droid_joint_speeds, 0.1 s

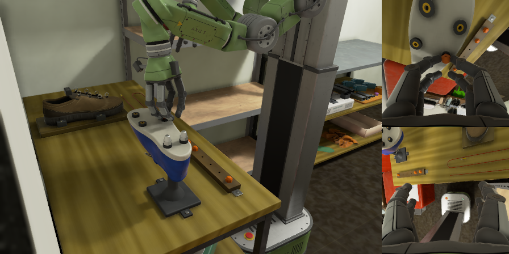R joints 15 -32 26 140 143 151 -149, 344 -164 268, 37 32 -87, 0 -94 -34, 126, tips 18 -74 147, 18 74 147, -18 74 147, -18 -74 147. L joints -2 22 25 63 106 152 141, 573 218 195, -8 16 -98, -89 -45 0, 14, tips 19 16 147, 18 -15 148, -18 -14 146, -18 13 147. Torso joints 830. Base. Camera 872 879 538, -43 -77 -47, -88 47 2

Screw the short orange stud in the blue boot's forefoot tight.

[0.00, 0.00, 0.00, 0.00, 0.00, 0.00, 0.00, 0.00, 0.000, 0.000, 0.000, 0.000, 0.000, 0.000, 0.000, 0.000, 0.000, 0.000, 0.000, 0.000, -0.02, -0.20, 0.15, 0.13, 0.26, -0.40, -1.12, 1.00, -0.001, -0.063, -0.029, 0.000, 0.081, -0.037, 0.000, 0.052, -0.033, 0.000, -0.064, -0.035, 0.000, 0.000, 0.000, 0.00]
